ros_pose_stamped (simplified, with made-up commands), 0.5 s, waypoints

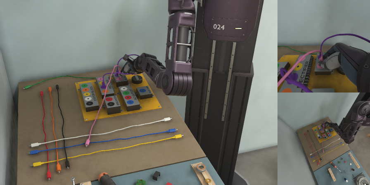R -63 -430 50, 8 -64 -76, -99 -17 4, 0, tips 16 32 104, 13 50 106, 6 38 53, -9 36 47, -19 35 43. Base. Camera 1222 -39 829, -81 -20 -55, -23 97 -1
pose: {position: {x: -0.0629, y: -0.4303, z: 0.0504}, orientation: {x: 0.720, y: -0.601, z: 0.252, w: 0.237}}
gripper: {position: 0.0000}
thumb: {thumb_x: 0.0159, thumb_y: 0.0324, thumb_z: 0.1039}
index: {index_x: 0.0133, index_y: 0.0501, index_z: 0.1057}
middle: {middle_x: 0.0056, middle_y: 0.0377, middle_z: 0.0525}
ring: {ring_x: -0.0086, ring_y: 0.0360, ring_z: 0.0469}
little: {little_x: -0.0188, little_y: 0.0353, little_z: 0.0429}
base: {forward: 0.0000, left: 0.0000, turn_left: 0.000}

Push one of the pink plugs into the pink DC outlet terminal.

pose: {position: {x: -0.0659, y: -0.4310, z: 0.0525}, orientation: {x: 0.721, y: -0.602, z: 0.252, w: 0.234}}
thumb: {thumb_x: 0.0147, thumb_y: 0.0557, thumb_z: 0.0923}
index: {index_x: 0.0180, index_y: 0.0250, index_z: 0.0937}
middle: {middle_x: 0.0055, middle_y: 0.0377, middle_z: 0.0533}
ring: {ring_x: -0.0087, ring_y: 0.0362, ring_z: 0.0474}
little: {little_x: -0.0185, little_y: 0.0354, little_z: 0.0429}
base: {forward: 0.0001, left: -0.0001, turn_left: 0.000}
